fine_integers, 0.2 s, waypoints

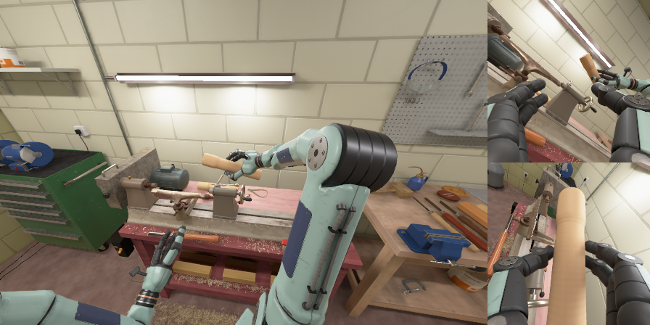R 547 -533 390, 89 13 -44, 38 -75 54, 48, tips 0 -36 176, 15 36 178, -15 34 178. L 508 -197 243, 53 -80 27, -68 -21 70, 82, tips 0 53 177, 15 -51 178, -15 -51 178. Camera 31 -68 795, 59 -65 -49, -74 -67 0
54654,-53290,39045,22728,9493,14935,4836,0,-3561,17627,1517,3626,17783,-1517,3424,17809,50847,-19713,24316,13767,-1200,11421,8166,0,5299,17650,1517,-5117,17818,-1517,-5117,17818

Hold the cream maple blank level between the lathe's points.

58900,-49923,39364,22514,8935,15516,3422,0,-1364,16967,1517,1924,17389,-1517,1815,17402,51641,-23784,21223,13975,538,11382,8253,0,5214,17665,1517,-5184,17826,-1517,-5184,17826
